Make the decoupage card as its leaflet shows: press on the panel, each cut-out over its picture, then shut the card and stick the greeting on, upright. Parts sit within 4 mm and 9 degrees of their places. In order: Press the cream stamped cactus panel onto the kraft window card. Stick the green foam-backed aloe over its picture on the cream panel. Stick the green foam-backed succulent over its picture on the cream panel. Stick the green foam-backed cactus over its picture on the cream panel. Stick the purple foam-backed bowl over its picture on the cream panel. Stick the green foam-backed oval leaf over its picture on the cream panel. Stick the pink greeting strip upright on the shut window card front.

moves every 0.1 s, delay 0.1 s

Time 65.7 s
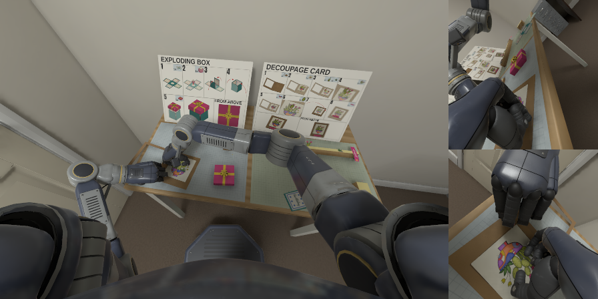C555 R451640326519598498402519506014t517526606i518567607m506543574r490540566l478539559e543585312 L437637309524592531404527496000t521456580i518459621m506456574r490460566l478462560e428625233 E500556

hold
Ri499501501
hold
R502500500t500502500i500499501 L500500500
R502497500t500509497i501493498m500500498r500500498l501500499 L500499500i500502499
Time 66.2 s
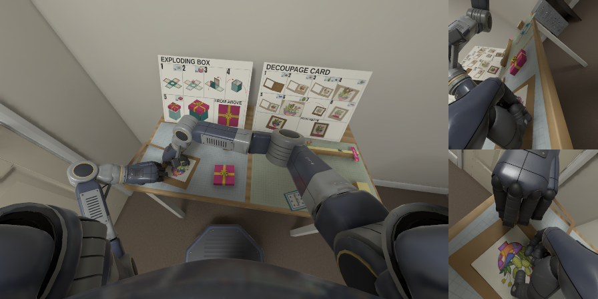C555 R451640326519598498402519506014t517526606i517568607m506543574r490540566l478539559e543585312 L437637309524592531404527496000t521456580i519459621m506456574r490460566l478462560e428625233 E500556

R505487500500501500500t501516494i503486494m500500497r500500497l501500497 L500495500
R510474500501503500500t502520491i504482490m500500497 L501490499i500501500
R519467500501505500500t502513495i502488495m500500497r500500497e519487507 L499487499i499495502
R528466500501507500500t499489505i497510506m500500503r500500502l500500502e527487506 L493486499i499494503
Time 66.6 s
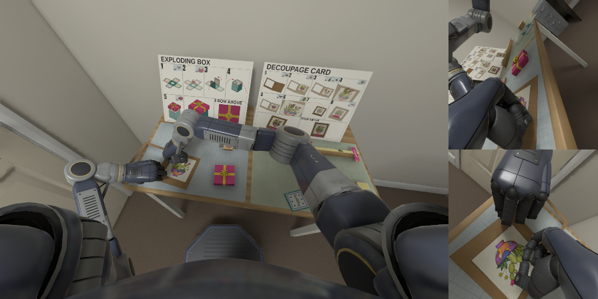C556 R454632326519598499402519509000t518541601i522554601m506543571r490540563l479539557e545583313 L437634309524592531404527496000t521456580i518459622m506456574r490460566l478462560e427624233 E500556

R537473502501510501500r500500502e536493502 L485486500i500498501
R545484502501513501500l500500503 L478487501i500498501
R551493502501514501500r500500502 L474487501
R553497503501514501500 L473487500i499498501
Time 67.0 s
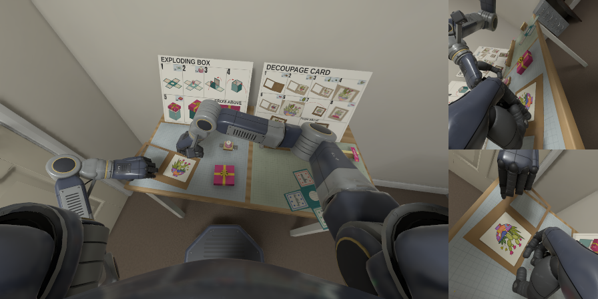C556 R474623328516599497406516529009t517530606i518564608m506543574r490540565l479539559e567582312 L427628309524592531404527496000t521456580i518454624m506456574r490460566l478462560e415620233 E500556

R554499503501514500500e547507482 L477489500
R555500502501515500500e546506478 L485493500
R554500502501515501500e544508473 L492496500
R554500503501514501500e541508469
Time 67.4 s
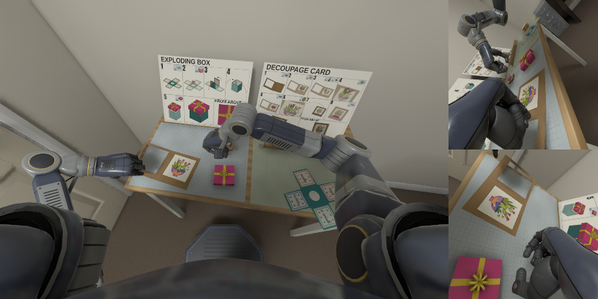C556 R495622329514599496413514547010t517529606i518565608m506543574r490540566l479539560e583585305 L420625310524592531404527496000t521456580i517454624m506456574r490460566l478462560e409617234 E500556

R554500503501514500500e538507466
R554500503501515500500e535506464
R554500502501515501500e532506460 L500500499
R554499503501515501500e529505459
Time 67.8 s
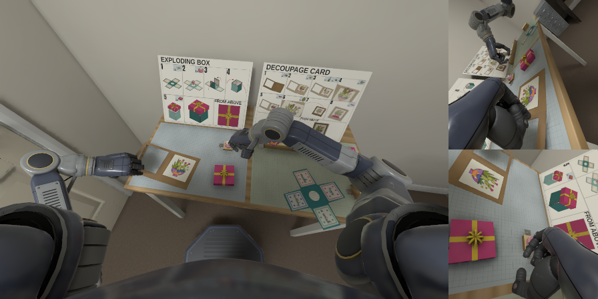C556 R521622331511599495428511568010t517529606i518565608m506543574r490540566l479539560e604589285 L419624310524592531404527496000t521456580i517454624m506456574r490460566l478462560e408616234 E500556

R554499503501514500500e524504458
R553500502501514500500e520503458
R553500502502515500500e516502459
R554499503502515501500e513502460
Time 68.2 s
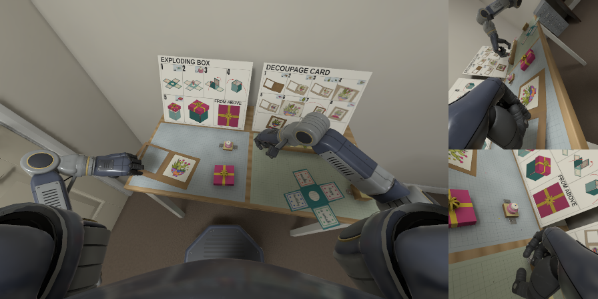C556 R542623333509599495442509581010t517529606i518565608m506543574r490540566l479539560e611590270 L419625310524592531404527496000t521456580i517454624m506456574r490460566l478462560e408616234 E500556

R554499503501515501500e509502462
R554500503501515501500e505501466
R553500503502515500500e503500469
R554500503502515500500e502500473
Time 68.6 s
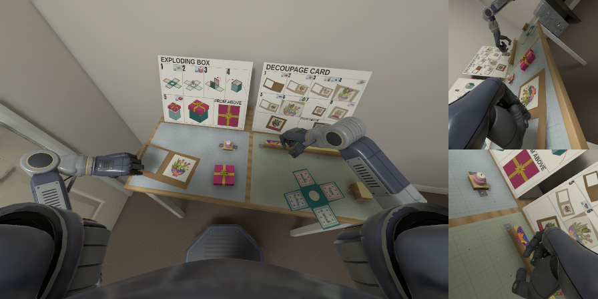C555 R569622335506600496465506594010t517529606i518565608m506543574r490540566l479539560e616592250 L419625310524592531404527496000t521456580i517454624m506456574r490460566l478462560e407616235 E500556

R554499503501514501500e501500477
R553499502501514501500e500500481
R553499502502515500500e500499484
R554500503502515501500e500498487
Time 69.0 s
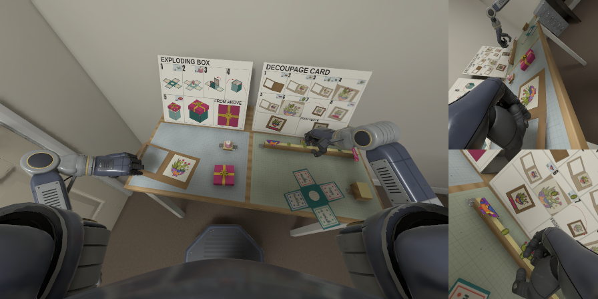C555 R589622336503600496484504599010t517529606i518565608m506543574r490540566l479539560e616591242 L419624310524592531404527496000t521456580i517454624m506456574r490460566l478462560e407616235 E500556

R554500503502515501500e500498491
R553500502501515500500e501498494
R551502502501514500500e501498497
R548505502502513501500e500499499
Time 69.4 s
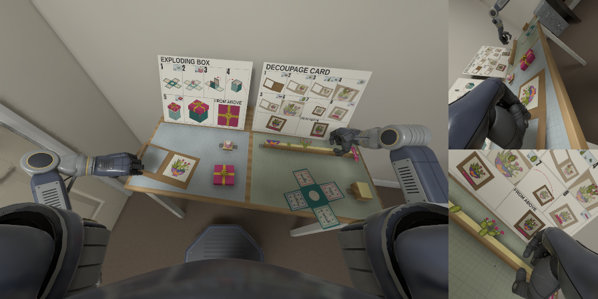C555 R613623338501600498507502600010t517529606i518565608m506543574r490540566l479539560e616591238 L419624310524592531404527496000t521456580i517454624m506456574r490460566l478462560e407616235 E500556

R540507501502511501500
R527506501501508500500
R514504501501505499500
hold
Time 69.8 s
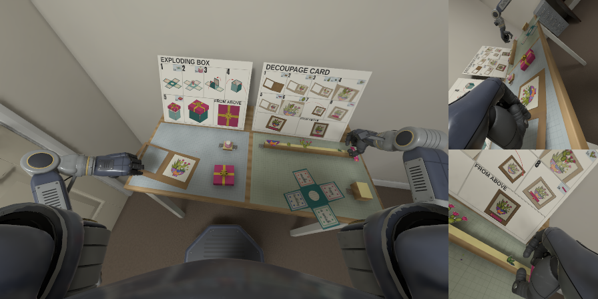C555 R628626339500600500521501598010t517529606i518565608m506543574r490540566l479539560e616591238 L419624310524592531404527496000t521456580i517454624m506456574r490460566l478462560e407616235 E500556

hold
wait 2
R500500499
hold
L499500499
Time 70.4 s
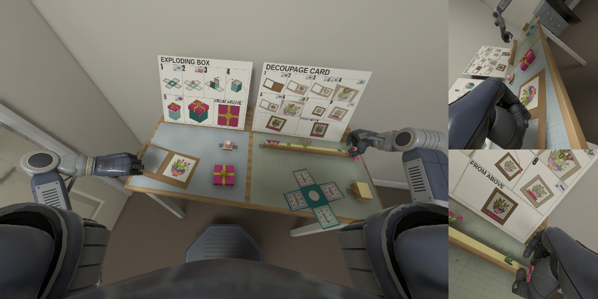C555 R629626339500600500522500598010t517529606i518565608m506543574r490540566l479539560e616591238 L419624310524592531404527496000t521456580i517454624m506456574r490460566l478462560e407616235 E500556

hold
L499500499
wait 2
R497504500500499500500
R495509502500498500500
R495513502500498500500
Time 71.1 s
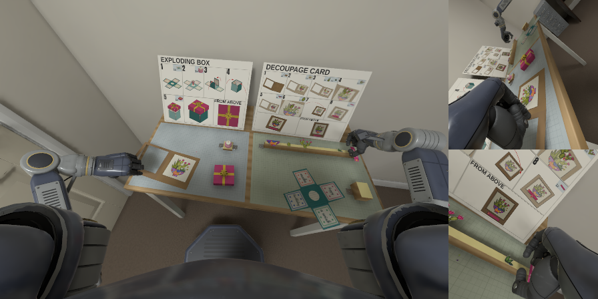C555 R628627339500600500521500598010t517529606i518565608m506543574r490540566l479539560e615592238 L419625310524592531404527496000t521456580i517454624m506456574r490460566l478462560e407616235 E500556

R496514502
R497510501500499500500
R499506499
hold
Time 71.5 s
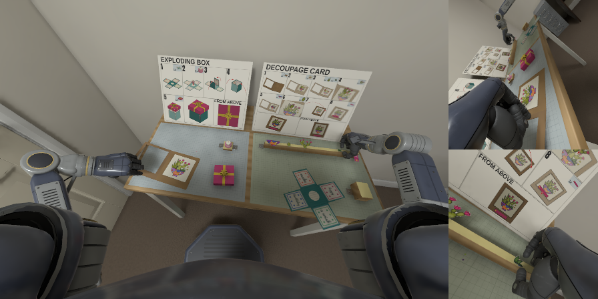C555 R627633340500600500519500598010t517529606i518565608m506543574r490540566l479539560e614594238 L419625310524592531404527496000t521456580i517454624m506456574r490460566l478462560e407616235 E500556

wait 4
R499499499
hold
R499499499
hold
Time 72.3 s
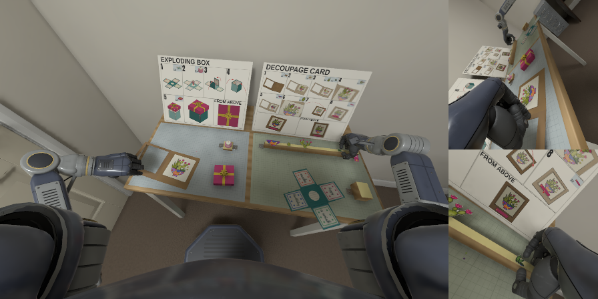C555 R627633340500600500519500598010t517529606i518565608m506543574r490540566l479539560e614595238 L419625310524592531404527496000t521456580i517454624m506456574r490460566l478462560e407616235 E500556

hold
Rt500504500i500496500
Rt500505500i500495500
hold
Ri501495500
Ri501495500
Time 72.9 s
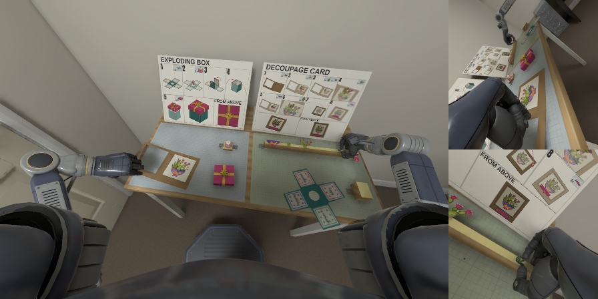C555 R627633340500600500519500598003t517534606i518560608m506543574r490540566l479539560e614595238 L419625310524592531404527496000t521456580i517454624m506456574r490460566l478462560e407616235 E500556

Rt500501500i500499500
Rt500502500i500500499
Rt500503500
Rt500503500
Rt500503500
hold
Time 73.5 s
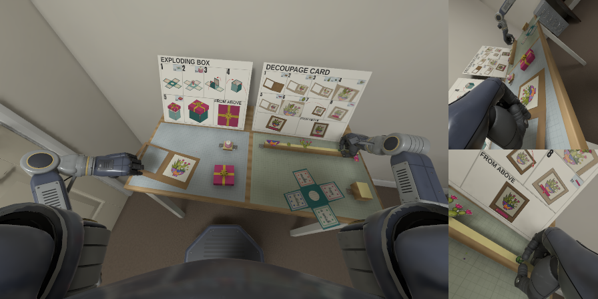C555 R627633340500600500519500598000t517538606i518560608m506543574r490540566l479539560e614595238 L419625310524592531404527496000t521456580i517454624m506456574r490460566l478462560e407616235 E500556

Rt500497500
Rt500499499i500497499m500500499r500501498l500500499
Rm500500497r500500497l500500497
Rt500501499r500500497l501500497
Rt500502499m500500497r500500497
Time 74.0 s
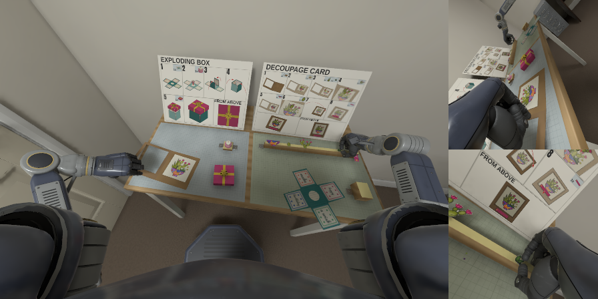C555 R627633340500600500519500598000t517536606i518558607m506543572r490540564l479539557e614595238 L419625310524592531404527496000t521456580i517454624m506456574r490460566l478462560e407616235 E500556

Rm500500497l501501498
Rm500500497r500501498
Rr500501498
Rt500501499l500500499
Rt500501500i500499500m500500501r500499500l500499500
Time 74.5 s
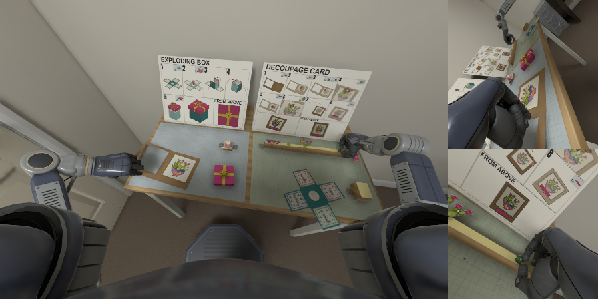C555 R627633340500600500519500598000t517537606i518558607m506544568r490541561l479540555e614595238 L419625310524592531404527496000t521456580i517454624m506456574r490460566l478462560e407616235 E500556

Rt500499500i500501500r500499501l500500501
Rt500498500i500502500
Rt500497500i500503500
Rt500497500m500500502r500500502l500500502
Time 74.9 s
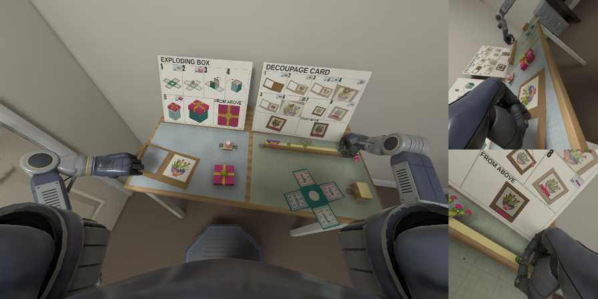C555 R627633340500600500519500598001t517536606i518559607m506544569r491540562l479540556e614595238 L419625310524592531404527496000t521456580i517454624m506456574r490460566l478462560e407616235 E500556

Rm500500504
Rt500498501i499501500m500500504r500500502
Rm500500503r500500502l500500502
hold
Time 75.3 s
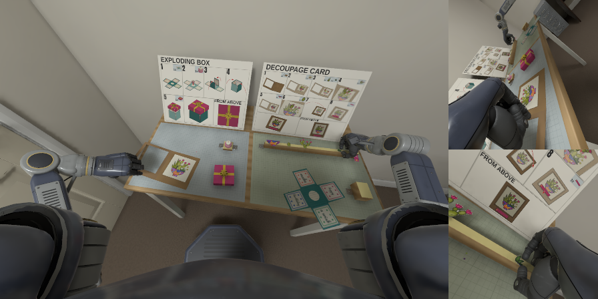C555 R627633340500600500519500598004t517533606i518561608m506543572r491540564l479540558e614595238 L419625310524592531404527496000t521456580i517454624m506456574r490460566l478462560e407616235 E500556

Rr499500502
hold
R499499500
R498499500
Rl500499500
R499500499
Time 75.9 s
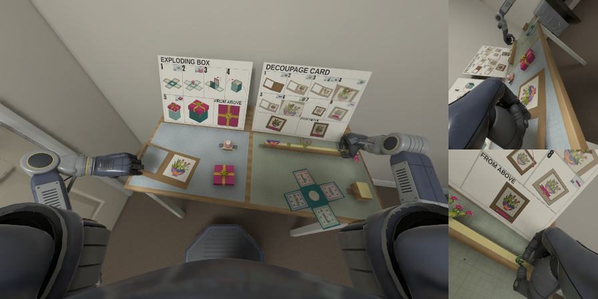C555 R626633340500600500519500598005t517532607i518562608m506543574r490540566l478540559e614595238 L419625310524592531404527496000t521456580i517454624m506456574r490460566l478462560e407616235 E500556

R499500499
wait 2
Rt501505500i501495500
hold
Rt500504500
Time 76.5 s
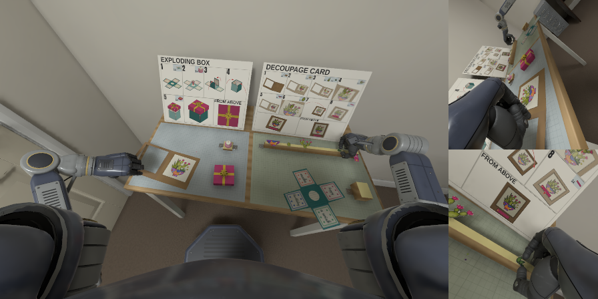C555 R626633340500600500519500598003t518534607i518560608m506543574r490540566l478539559e613595238 L419625310524592531404527496000t521456580i517454624m506456574r490460566l478462560e407616235 E500556

Ri500500499
Ri500501500
Rt500497500i500499500
Rt500499499i500497499m500500499r500501499
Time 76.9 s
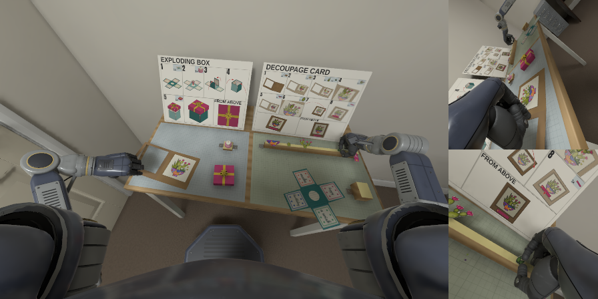C556 R626633340500600500519500598000t517537607i519559608m506543574r490540566l478539559e613595238 L419625310524592531404527496000t521456580i517454624m506456574r490460566l478462560e407616235 E500556

Ri500496499m500500497r500500497l501501498
Rl501501497
Rt500501499i500497499m500500497r500500497
Rm500500497r500500497l500500498
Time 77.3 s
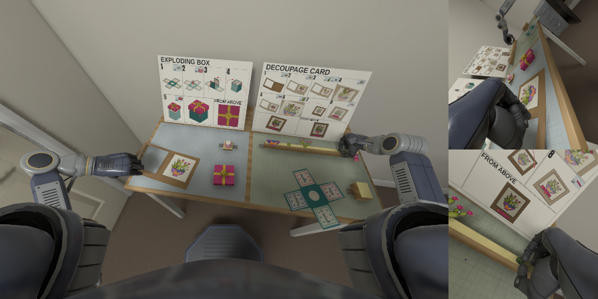C555 R626633340500600500519500598000t517536606i519556607m506543571r490540564l479540558e613595238 L419625310524592531404527496000t521456580i517454624m506456574r490460566l478462560e407616235 E500556

Rt500502499r500501498l500500498
Rm500501498r500501498l500501498
L501500500499500499500
Ri500498500r500501499 L505501502497501498500
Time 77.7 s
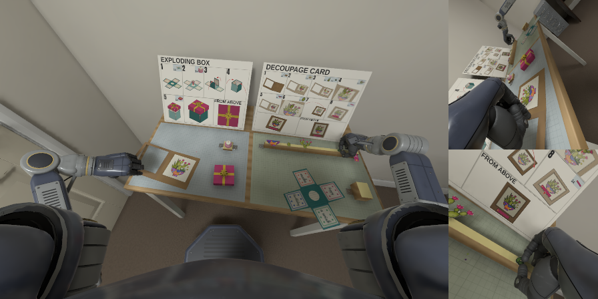C555 R626633340500600500519500598000t517536606i519556607m507544568r490541561l478540555e613595238 L419625310524592531404527496000t521456580i517454624m506456574r490460566l478462560e407616235 E500556

R500498499 L510502507493502497500
L516504511489503494500
L521505514487504492500e485491519
R499498499 L523505516486504492500e481487520
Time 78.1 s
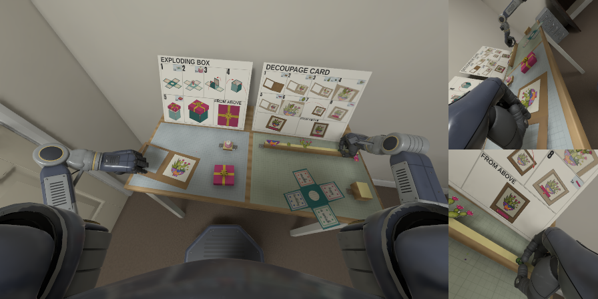C555 R626633340500600500519500598000t517536606i519555608m507544568r490541560l478541554e614595238 L425626313532593518406533496000t521456580i517454624m506456574r490460566l478462560e402614241 E500556

R499496499t500503499i500498499 L523505516485504491500e485488525
R500495499 L523506516485504491500e492492529
R497492499e504494500 L523506516486504491500
R492487498 L523505515486504492500
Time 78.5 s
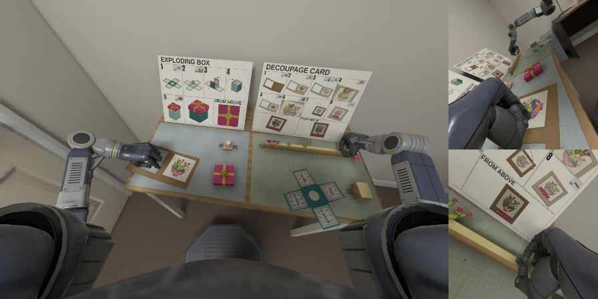C556 R626631340500600500519500598000t517538605i519554607m507544568r490541560l478541554e614593238 L436629320544589494410544493000t521456580i517454624m506456574r490460566l478462560e398609253 E500556

R483482497500501500500i500499500 L518504512488503494500
R470480496i500499500 L512503507492502495500
R459483494500501501500t500503502i500498501m500499507r500499506l501498505 L507502503
R452490493500502501500i500498501e498504502 L502501501499500499500
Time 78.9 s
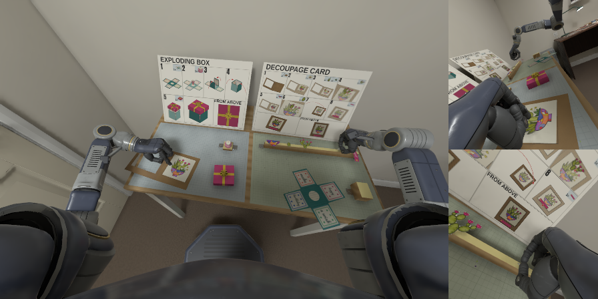C556 R618625339500600500520500598000t517539605i519553607m507544568r490541560l478541554e615593237 L443630324551583478414550489000t521456580i517454624m506456574r490460566l478462560e398608261 E500556

R449496493t500503501e497506505
R447499493500501501500t500500499i500498499e494509509
R447500493500502501500t501503498i501496498m500501498r500500498l500501499e493510513 L500499499
R458500495m500500497r500500497l500500498e495507513
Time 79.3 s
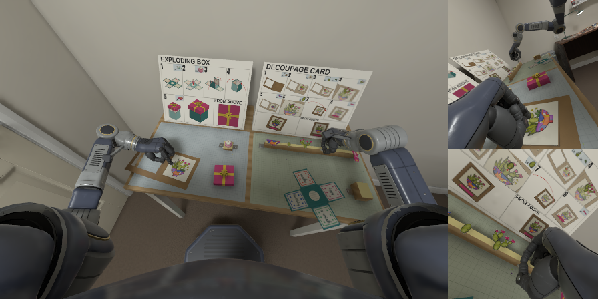C556 R596622336499600500522500597000t517541607i519553609m507543574r490540566l479539559e613596239 L444630324552582477415551489000t521456580i517454624m506456574r490460566l478462560e399608262 E500556

R480499497m500500497l500500497
Rm500500497r500500497l500500497
R500500499m500500497
Rm500500497r500501498
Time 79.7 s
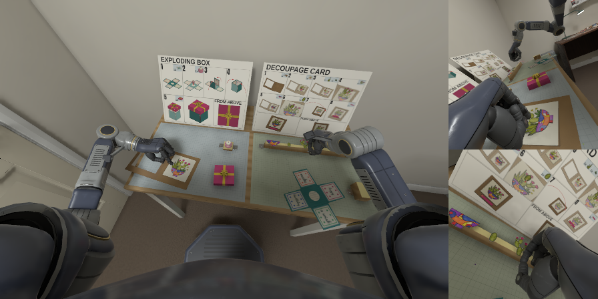C556 R586622335499600500524500597000t517540606i519552608m507543571r490540563l479539556e612598242 L444630324552582477415551489000t521456580i517454624m506456574r490460566l478462560e399608261 E500556

Rr500501498l500501499
R497499499m500500498 L498499500
R494499498500499500500 L497499500
R487499498500498500500 L494499501
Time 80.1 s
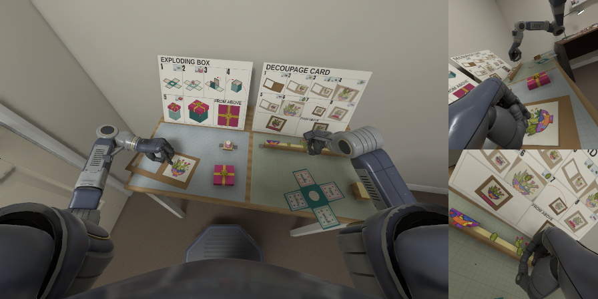C556 R585622335499600500524500597000t517540606i519552608m507543568r490541560l478540555e611598243 L443630325552582477415551489000t521456580i517454624m506456574r490460566l478462560e399608262 E500556

R480499497500497500500 L491499502
R472499497500495500500 L489498503
R465499497500494500500 L489498503
R460500496500494500500e497502520 L492499502
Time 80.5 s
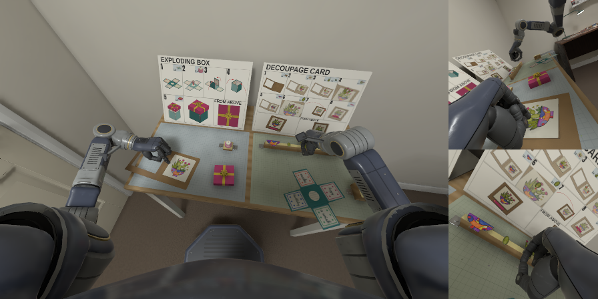C556 R576622334499600500519500598000t517540606i519552608m507543567r490541560l478540555e611599245 L440630326552582477415551489000t521456580i517454624m506456574r490460566l478462560e398607263 E500556

R459499496500494500500e497501523 L494499501
R459499495500494499500e495502526
R459499496500494500500e492503528
R458499496500493500500e490503529 L500500499
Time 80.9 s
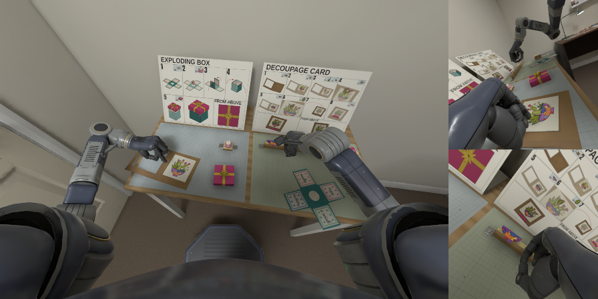C556 R556622332500600500509500600000t517540606i519552608m507543567r490541560l478540555e608601258 L437630327552582477415551489000t521456580i517454624m506456574r490460566l478462560e397605264 E500556

R458499496500493500500e488503530
R459499495500494500500e486503531
R459499495500494500500e484502532
R459499496500493500500e482501532
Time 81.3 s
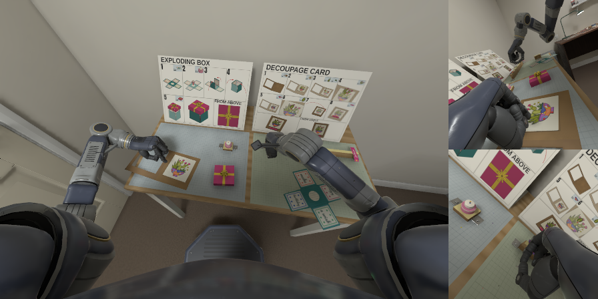C556 R538622331500600500499500600000t517540606i519552608m507543567r490541560l478540555e602602272 L437630326552582477415551489000t521456580i517454624m506456574r490460566l478462560e397605264 E500556

R459499496500493500500e479500532
R459499496500494501500e477500531
R459500496500494501500e475499530
R459499496501493500500e473498528
